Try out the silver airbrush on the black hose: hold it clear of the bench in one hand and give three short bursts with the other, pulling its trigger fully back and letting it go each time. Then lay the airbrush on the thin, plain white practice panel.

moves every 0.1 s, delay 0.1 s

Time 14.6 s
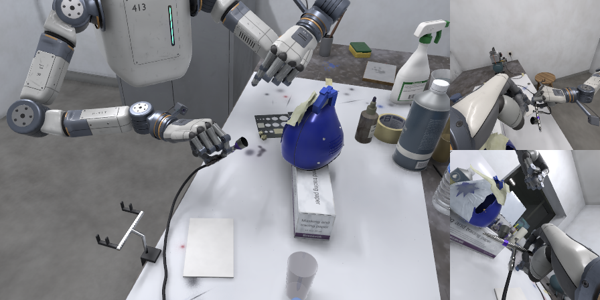C538 R498626403563558449556420479000t516536605i519556608m506545563r490543556l478542551e385618430 L516590420443582495531527591000t521456581i517453624m506456575r490460566l477461559e540606487

R486485499490499488500e488509519 L491517485503514495500
R487486499490499489500 L490517486502512496500
R490489499492500492500 L488516489501508497500e497495492
R494492499495500494500 L486516491e498501498
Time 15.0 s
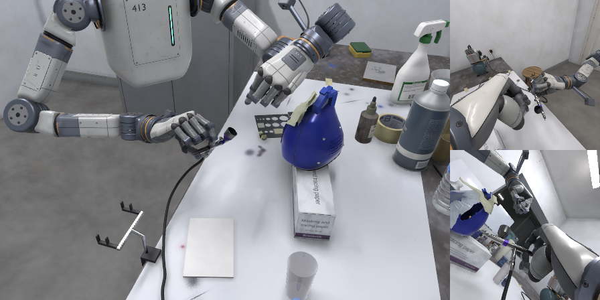C538 R493618402572538442542409493000t516536605i519556608m506545563r490543556l478542551e380621437 L512598414449586511552520583000t521456581i517453624m506456575r490460566l477461559e537602478

L485515492500501499500
R499499500 L484515492
Rt505520488r500500499 L486513493
L490510495
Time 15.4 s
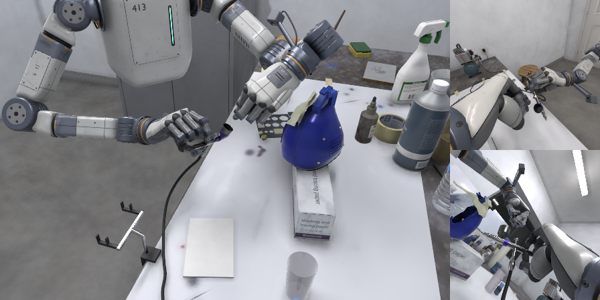C538 R491616402574531441537407497000t516536605i519556608m506545563r490543556l478542551e379621438 L506605411452586514556518581000t521456581i517453624m506456575r490460566l477461559e535603477

L494506498
hold
hold
hold
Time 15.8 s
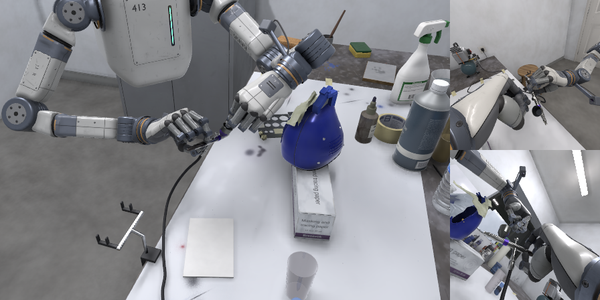C538 R491616402574531441537407497000t516536605i519556608m506545563r490543556l478542551e378621438 L503608409452586514556518581000t521456581i517453624m506456575r490460566l477461559e533605477

R500499500501500499500
R499498500502501497500
R498497500504502496500 L497499500500499499500
R498496501506503495500 L493499501499498499500
R498496501506503495500 L490500502499498498500
